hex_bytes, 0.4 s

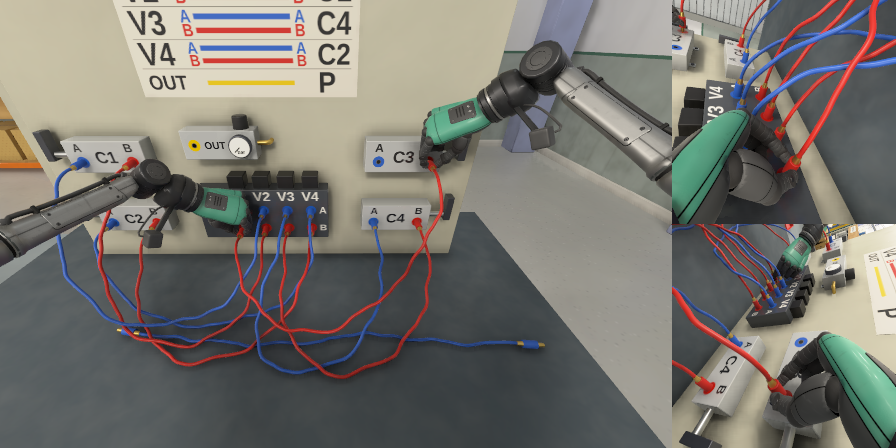R 195 208 547, 1 84 54, -100 0 1, 1, tips 16 36 124, 16 59 125, 7 45 62, -10 43 55, -22 42 50. L -222 374 546, -1 84 54, -100 0 -1, 1, tips 15 -35 124, 17 -57 125, 6 -45 63, -11 -43 55, -22 -42 50. Base. Head 0 28. Camera 496, 0 54 84, 100 0 0

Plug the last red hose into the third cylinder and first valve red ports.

7D97FA8247F380A7EDFEA8018387EB8047E27E58008008008008008008008008007D280681C81C804829FFF8008008008008008008008008008008008008008008007FC800800800800
